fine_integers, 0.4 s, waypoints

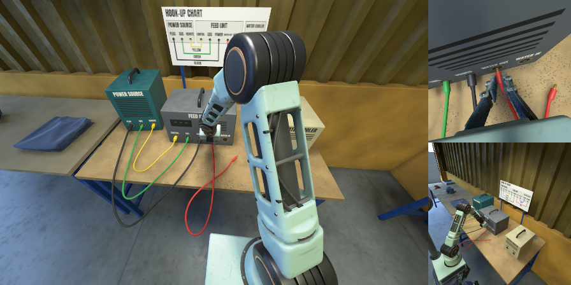R 569 210 72, 46 1 -89, 2 -100 0, 15. Base. Camera -1 143 662, 69 7 -72, 10 -100 0
56905,20993,7160,-30496,-270,-7499,1463,0,0,0

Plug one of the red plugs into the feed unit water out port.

57372,20939,7159,-30482,-284,-7513,25,0,21,-1
